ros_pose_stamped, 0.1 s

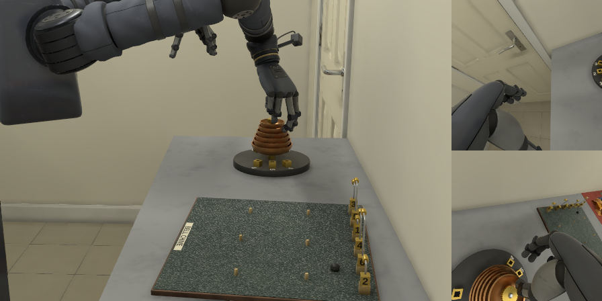R 558 -213 120, 0 14 -99, 4 -99 -14, 37, tips 13 25 123, 23 77 125, 6 77 125, -10 40 66, -21 39 59. L 484 105 247, 0 0 -100, -100 0 0, 96, tips 15 12 123, 21 -106 124, 4 -106 125, -13 -107 122, -28 -104 102. Base. Camera -247 -1460 491, 45 85 -29, 88 -47 0
right_pose: {position: {x: 0.5581, y: -0.2130, z: 0.1202}, orientation: {x: -0.997, y: -0.022, z: 0.000, w: 0.070}}
right_gripper: {position: 0.0369}
right_thumb: {thumb_x: 0.0134, thumb_y: 0.0254, thumb_z: 0.1232}
right_index: {index_x: 0.0233, index_y: 0.0771, index_z: 0.1252}
right_middle: {middle_x: 0.0063, middle_y: 0.0775, middle_z: 0.1252}
right_ring: {ring_x: -0.0098, ring_y: 0.0402, ring_z: 0.0662}
right_little: {little_x: -0.0214, little_y: 0.0394, little_z: 0.0594}
left_pose: {position: {x: 0.4838, y: 0.1047, z: 0.2472}, orientation: {x: 0.707, y: -0.707, z: 0.000, w: 0.001}}
left_gripper: {position: 0.0960}
left_thumb: {thumb_x: 0.0151, thumb_y: 0.0120, thumb_z: 0.1231}
left_index: {index_x: 0.0211, index_y: -0.1057, index_z: 0.1242}
left_middle: {middle_x: 0.0040, middle_y: -0.1062, middle_z: 0.1253}
left_ring: {ring_x: -0.0125, ring_y: -0.1069, ring_z: 0.1216}
left_little: {little_x: -0.0281, little_y: -0.1044, little_z: 0.1022}
base: {forward: 0.0000, left: 0.0000, turn_left: 0.000}

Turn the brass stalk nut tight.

right_pose: {position: {x: 0.5559, y: -0.2062, z: 0.1210}, orientation: {x: -0.995, y: -0.070, z: 0.003, w: 0.070}}
right_gripper: {position: 0.0441}
right_thumb: {thumb_x: 0.0144, thumb_y: 0.0173, thumb_z: 0.1242}
right_index: {index_x: 0.0231, index_y: 0.0776, index_z: 0.1257}
right_middle: {middle_x: 0.0063, middle_y: 0.0774, middle_z: 0.1252}
right_ring: {ring_x: -0.0099, ring_y: 0.0406, ring_z: 0.0657}
right_little: {little_x: -0.0211, little_y: 0.0393, little_z: 0.0588}
left_pose: {position: {x: 0.4842, y: 0.1048, z: 0.2472}, orientation: {x: 0.707, y: -0.707, z: 0.000, w: 0.001}}
